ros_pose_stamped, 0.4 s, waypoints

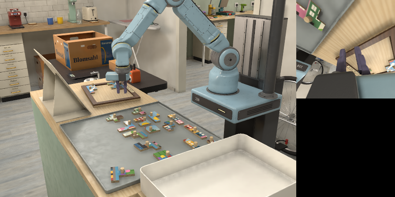R 566 -112 945, 0 0 -100, 84 -55 0, 21. Base. Camera 1134 1109 1417, -46 -81 -36, -86 50 -2
pose: {position: {x: 0.5658, y: -0.1124, z: 0.9446}, orientation: {x: 0.879, y: 0.476, z: -0.003, w: 0.000}}
gripper: {position: 0.0206}
base: {forward: 0.0000, left: 0.0000, turn_left: 0.000}

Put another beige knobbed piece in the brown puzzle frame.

pose: {position: {x: 0.6126, y: 0.0292, z: 0.9437}, orientation: {x: 0.931, y: 0.366, z: -0.003, w: 0.000}}
base: {forward: 0.0000, left: -0.0002, turn_left: 0.000}
